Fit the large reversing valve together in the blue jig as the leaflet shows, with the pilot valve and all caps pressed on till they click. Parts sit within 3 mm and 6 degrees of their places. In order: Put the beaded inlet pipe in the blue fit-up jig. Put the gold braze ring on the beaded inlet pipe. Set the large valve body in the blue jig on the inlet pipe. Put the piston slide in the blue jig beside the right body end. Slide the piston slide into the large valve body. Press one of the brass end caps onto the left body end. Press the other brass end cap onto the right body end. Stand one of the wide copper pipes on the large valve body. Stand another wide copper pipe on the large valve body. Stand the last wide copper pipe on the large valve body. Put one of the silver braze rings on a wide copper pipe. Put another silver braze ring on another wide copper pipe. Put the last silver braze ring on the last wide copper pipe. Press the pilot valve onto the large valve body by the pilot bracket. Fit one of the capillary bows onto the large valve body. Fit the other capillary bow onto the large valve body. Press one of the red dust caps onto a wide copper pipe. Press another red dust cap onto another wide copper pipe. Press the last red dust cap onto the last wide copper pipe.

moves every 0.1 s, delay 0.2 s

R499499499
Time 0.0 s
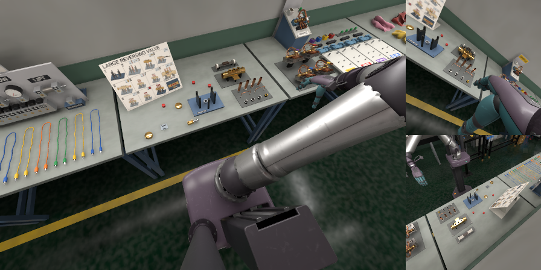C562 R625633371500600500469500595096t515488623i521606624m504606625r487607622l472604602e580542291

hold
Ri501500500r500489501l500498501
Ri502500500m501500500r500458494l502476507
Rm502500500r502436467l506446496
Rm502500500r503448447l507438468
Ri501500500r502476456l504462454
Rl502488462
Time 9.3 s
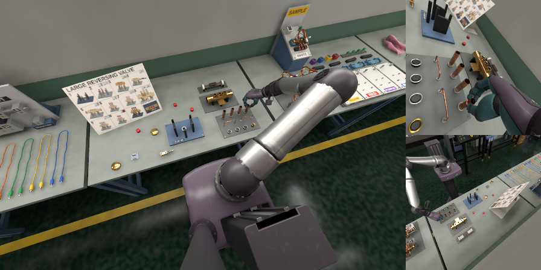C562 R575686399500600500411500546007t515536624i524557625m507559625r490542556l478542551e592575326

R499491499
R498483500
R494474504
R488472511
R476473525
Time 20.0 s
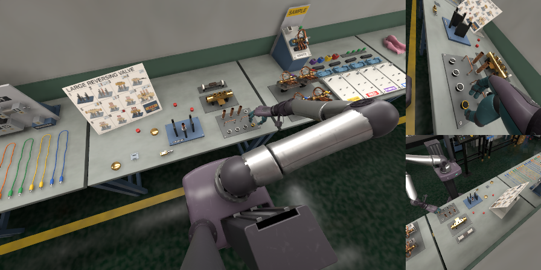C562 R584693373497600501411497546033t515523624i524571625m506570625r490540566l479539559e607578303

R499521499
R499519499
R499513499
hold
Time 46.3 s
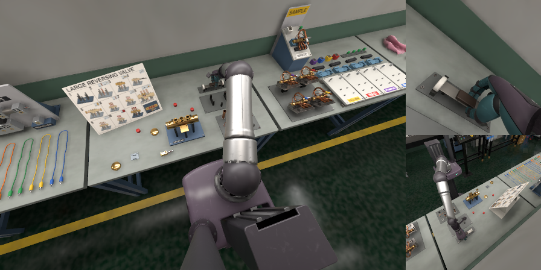C562 R525698458499600502469498595021t515528625i524564625m506564626r490540566l479539560e536595359

Rt502521493i498488496m499488495r500500497l501500497
Rr500500497
Rl501501498
Rm500488495r500500497l500500498
hold
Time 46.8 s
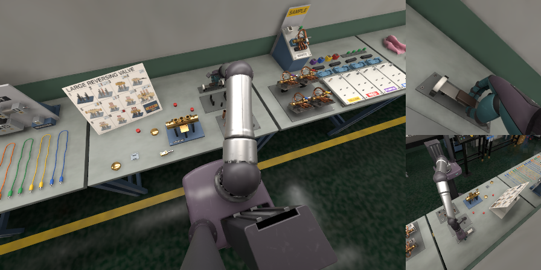C562 R525698458499600502469498595019t515529624i524563625m506563625r490540562l479539555e536595359

Rr500501497l500500498
R500496498
R500489498
R500480497r499501498l500501499
R500472493
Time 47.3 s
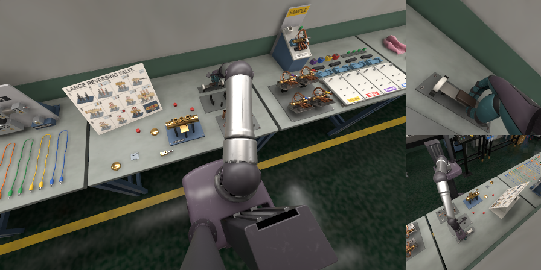C562 R525697458499600502469498595019t515529624i524563625m507563626r490541558l479540553e536595359

R500472482
R500476464r500502499l500501499
R500481447
R500483437
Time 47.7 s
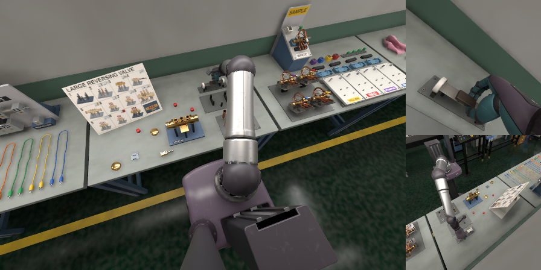C562 R525690456499600502469498595019t515529624i524562625m507562625r490541556l478541552e537587357

R500484434
R500484434
R499485434
R499485434
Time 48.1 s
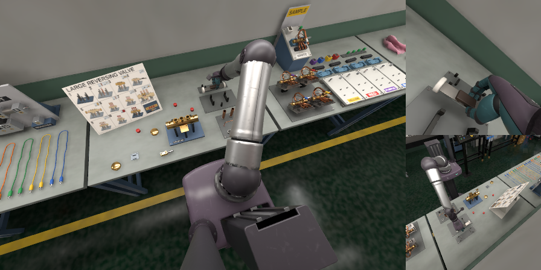C562 R526684437499600502470498595019t515529624i524562625m507562625r490543556l478542551e546570349

R499485434
R500485434
R500485434
R500485434e527479463
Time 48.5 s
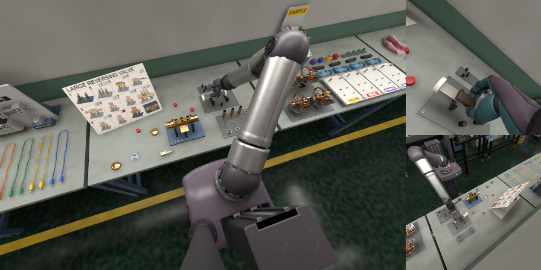C562 R525679415499600502470497595019t515529624i524562625m507562625r490543556l478542551e558559338

R499487435
R498490438
R495497449
R491505466
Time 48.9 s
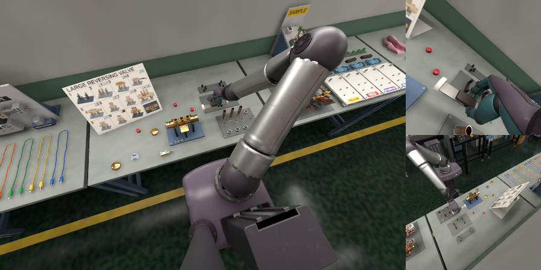C562 R525674390499600502469497595019t515529624i524562625m507562625r490543556l478542551e569550323

R490510482
hold
hold
hold
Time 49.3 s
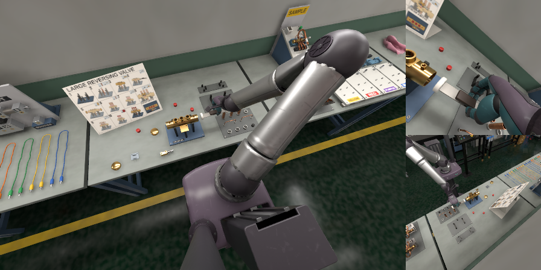C562 R523675379499600502469498595019t515529624i524562625m507562625r490543556l478542551e572550322

hold
R496499498500500502500
R492499498499499503500
R490499497
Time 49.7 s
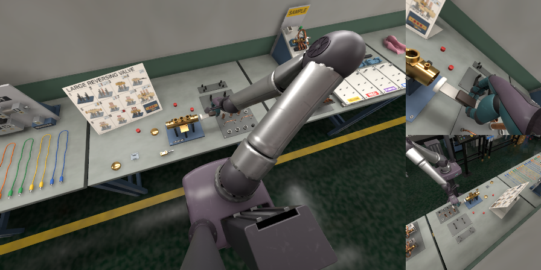C562 R522676378499600502469498595019t515529624i524562625m507562625r490543556l478542551e572551322

R491499497
R493499497
R494499497
R494499497
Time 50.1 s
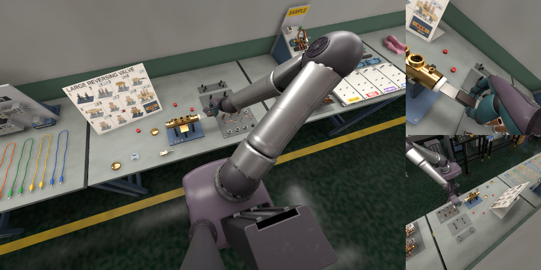C562 R519676378497600501468498595019t515529624i524562625m507562625r490543556l478542551e572552323

R493499496
R488499495e497502504
R483498494e494502507
R477499492e490502509
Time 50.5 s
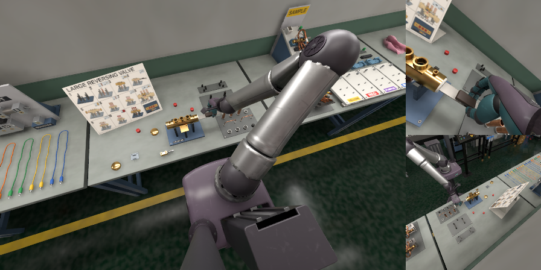C562 R517676377497600501469498595019t515529624i524562625m507562625r490543556l478542551e571552324

R474499491500500501500e487502511
R474502490499500504500t501521493m499490496e494507511
R477504491499500507500
R483507493498500510500
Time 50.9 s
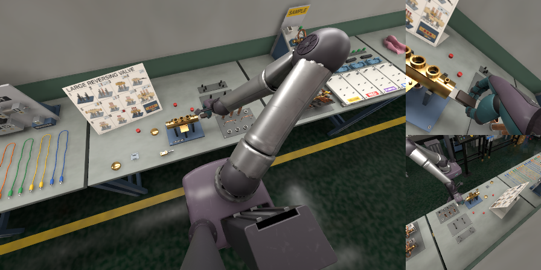C562 R509676375496600501469498595019t515529624i524562625m507562625r490543556l478542551e568552327

R487508495497500511500
R491507496497500510500
R492506497497500509500
hold
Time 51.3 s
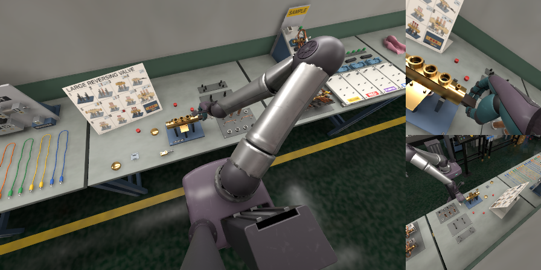C562 R503679372485599498469498595019t515529624i524562625m506562625r490543556l478542551e572558330

hold
hold
hold
R500500498t501511497i499494498m500494498
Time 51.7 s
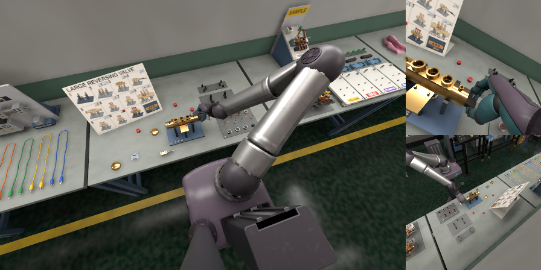C562 R501680372479598496469498595019t514529624i523562625m506563625r490543556l478542551e577563331

Rt501500500i500499500m500499500
Rt500498500i500502500m500502500
R500499499t500496500i500504500m500504500
Rt500491500i500511500m500512500r500499502l500499501
Rt500489500i500513500m500513500r500497503l501497503
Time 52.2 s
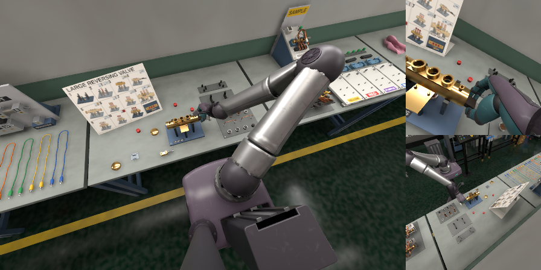C562 R501680372479598496469498595023t515526625i524564626m506564626r490543556l478542551e577564331

Rt500493500i500509500m500509500r500499505l501498505
Rr500499503
Rr500500502
Rr500501504l500501503
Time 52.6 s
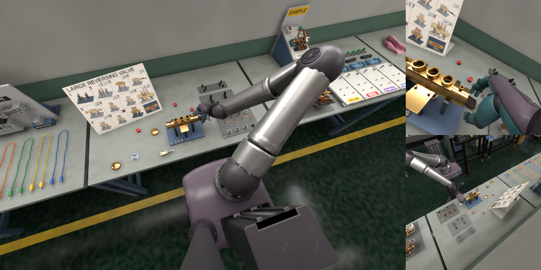C562 R501680372479598496469498595045t515517625i524576626m506577626r490541560l479539555e577563331

Rr500500504
Rl500500503
hold
Rr500499501
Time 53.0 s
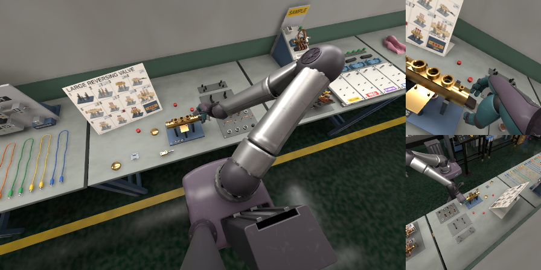C562 R501680372479598496469498595045t515517624i524576625m506577626r490541564l478540558e577563331

Rr500499501
hold
R502495499500500501500t500498500i500503500m500503500r500500501
R506487500499501502500
R515484503497502505500
R525488506494504510500m500501499
R534496509491506515500
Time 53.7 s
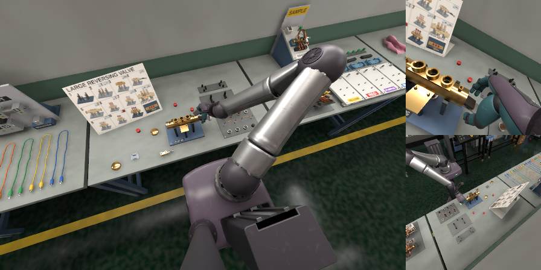C562 R502678372478597495470498595049t515515625i524579625m506579626r490540566l478539559e578561328

R539501511490508519500
R539504511490508519500
R536506510490508519500
R526510507491506515500
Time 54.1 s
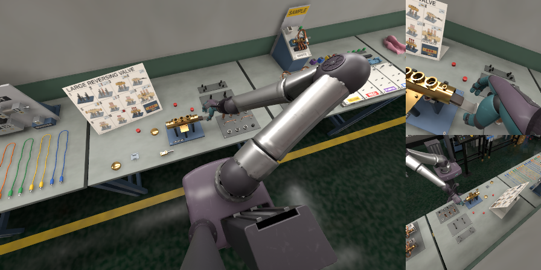C562 R511676375464593489475502597050t515515624i524579625m506580625r490540566l478539559e588564321

R513515503494504511500
R502515500496502506500
R498510498
hold
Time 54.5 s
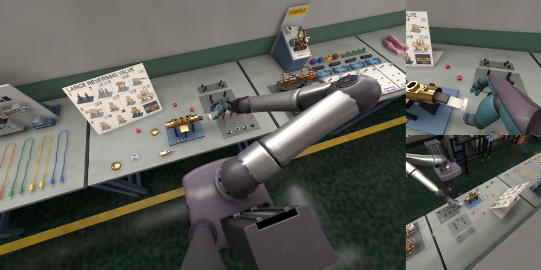C562 R519679377446582483482509598050t515515625i524579625m506580625r490540566l478539559e598573316

hold
hold
R497504498499501500500
R494508497498501500500
R492512496
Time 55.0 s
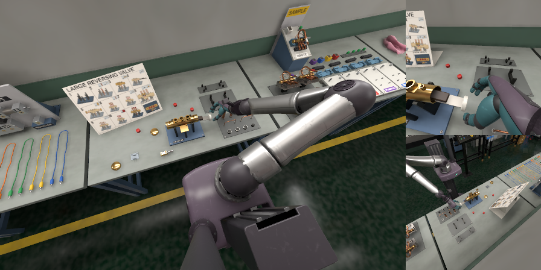C562 R519682377444581481482510598050t515515624i524579625m506580625r490540566l478539559e600576316

R492511496498500500500
R495507497
hold
hold
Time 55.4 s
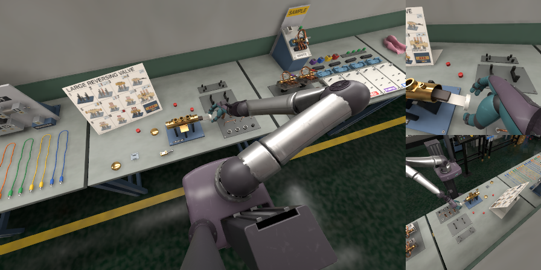C562 R517685376444580480483512598050t515515624i524579625m506580625r490540566l478539559e599579319

hold
Rt500505500i500495500m500490500
hold
Rt500505500i500495500m500495500
Rt500505500i500495500m500497500
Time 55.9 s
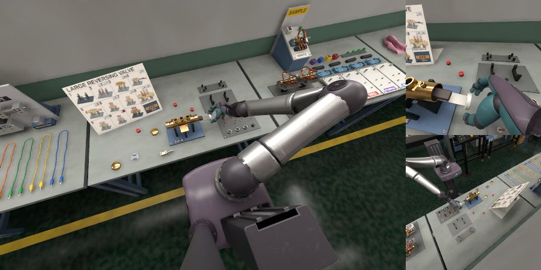C562 R516686376444580480483513598048t515515625i524578626m506578625r490540566l478539559e599579320

Rt500504500i500495500
Rt500502500i500499500
Rt501506498i500497499m500497499r500500498l501500499
Rt501508498i500496499m500497499r500500497l501500497
